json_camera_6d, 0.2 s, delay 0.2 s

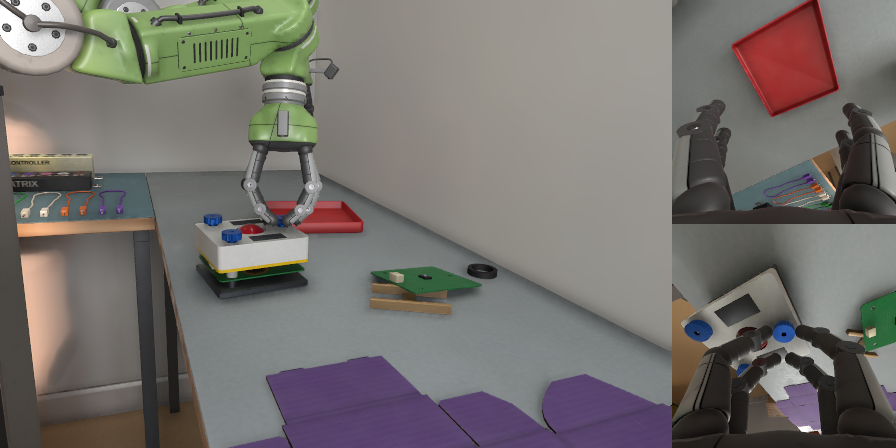R -74 -11 717, -3 100 5, 100 2 9, 24, tips 19 -20 147, 18 21 147, -18 9 147, -18 -11 146. L -90 -176 1031, -5 96 26, -24 24 -94, 126, tips 18 74 147, 18 -74 147, -18 -74 147, -18 74 147. Base. Camera 270, 4 -96 -26
{"right": {"position": [-0.074, -0.011, 0.717], "rotation": [-0.085, -0.055, 0.995, 0.996, 0.023, 0.086], "gripper": 0.024, "thumb": [0.019, -0.020, 0.147], "index": [0.018, 0.021, 0.147], "middle": [-0.018, 0.009, 0.147], "ring": [-0.018, -0.011, 0.146]}, "left": {"position": [-0.090, -0.176, 1.031], "rotation": [0.969, 0.106, -0.222, -0.241, 0.240, -0.940], "gripper": 0.126, "thumb": [0.018, 0.074, 0.147], "index": [0.018, -0.074, 0.147], "middle": [-0.018, -0.074, 0.147], "ring": [-0.018, 0.074, 0.147]}, "base": [0.000, 0.000, 0.000]}

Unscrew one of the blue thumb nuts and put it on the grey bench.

{"right": {"position": [-0.075, -0.012, 0.716], "rotation": [-0.042, -0.053, 0.998, 0.998, 0.035, 0.044], "gripper": 0.022, "thumb": [0.019, -0.018, 0.146], "index": [0.018, 0.018, 0.146], "middle": [-0.018, 0.003, 0.146], "ring": [-0.018, -0.005, 0.146]}, "left": {"position": [-0.090, -0.176, 1.030], "rotation": [0.969, 0.105, -0.222, -0.241, 0.241, -0.940], "gripper": 0.126, "thumb": [0.018, 0.074, 0.147], "index": [0.018, -0.074, 0.147], "middle": [-0.018, -0.074, 0.147], "ring": [-0.018, 0.074, 0.147]}, "base": [0.000, 0.000, 0.000]}
